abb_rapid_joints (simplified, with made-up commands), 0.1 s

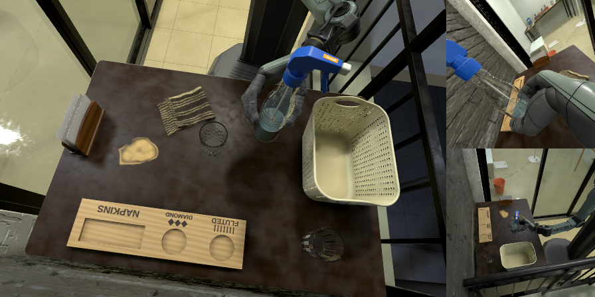R joints -29 -1 105 -59 -63 149, 644 109 938, 93 22 -30, 18 -97 -17, 54, tips 19 22 148, 27 93 150, 5 97 150, -16 101 145. Torso joints 657. Base. Camera 929 70 1401, -36 -7 -93, -35 93 6
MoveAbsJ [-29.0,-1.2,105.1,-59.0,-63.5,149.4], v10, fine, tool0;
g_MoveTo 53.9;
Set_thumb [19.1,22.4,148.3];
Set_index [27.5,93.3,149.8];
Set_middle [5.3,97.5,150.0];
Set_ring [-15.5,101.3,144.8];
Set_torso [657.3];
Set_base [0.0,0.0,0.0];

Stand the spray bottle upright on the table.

MoveAbsJ [-29.0,-1.2,105.4,-58.8,-63.6,149.1], v20, fine, tool0;
g_MoveTo 39.1;
Set_thumb [19.1,42.7,144.3];
Set_index [27.3,82.7,148.7];
Set_middle [5.5,88.3,148.5];
Set_ring [-15.4,99.4,144.6];
Set_torso [654.8];
